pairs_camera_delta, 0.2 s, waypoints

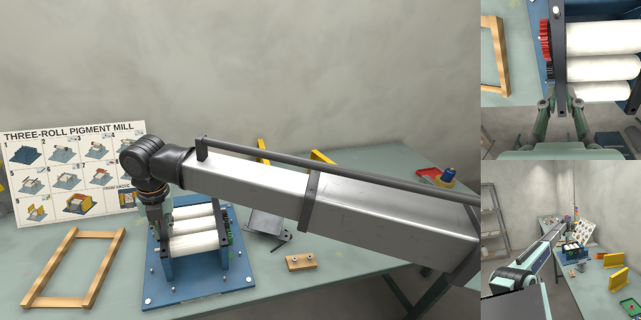R -192 178 631, -1 81 58, 98 -12 19, 17. Base. Camera 648, 1 -81 -58

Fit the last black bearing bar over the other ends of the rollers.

position x=+0 y=+1 z=+1 grip=+10 | base forward=+0 left=+0 turn_left=+0.0
